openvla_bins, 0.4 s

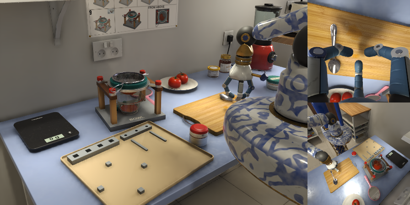R 335 -13 1129, -2 91 41, -95 12 -30, 26, tips 0 -21 132, 18 10 133, -18 10 133. Base. Camera 526, 1 -91 -42

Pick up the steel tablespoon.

168 127 148 128 76 103 48 128 128 128 128 128 128 128 128 128 128 128 128
